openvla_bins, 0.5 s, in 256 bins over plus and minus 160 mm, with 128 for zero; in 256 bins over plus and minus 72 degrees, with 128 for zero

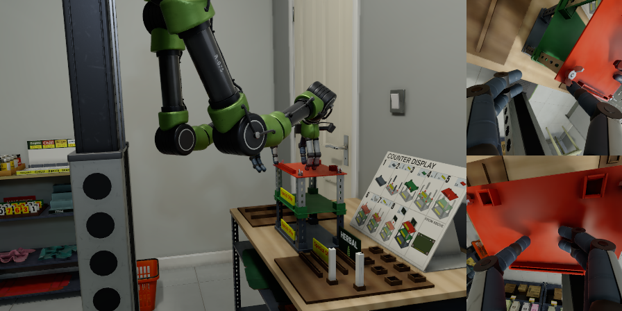R 242 24 1311, 1 96 29, 19 29 -94, 41, tips 0 -30 145, 12 29 147, -12 29 147. L 124 31 1438, 30 93 -22, 53 -35 -77, 67, tips 0 43 146, 12 -41 147, -12 -41 146. Base. Camera 474, -3 -99 -14

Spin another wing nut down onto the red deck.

128 128 128 128 128 128 105 128 128 128 128 128 128 128 128 128 126 127 138 128 128 128 127 128 127 128 128 128 128 128 128 128 128 128 128
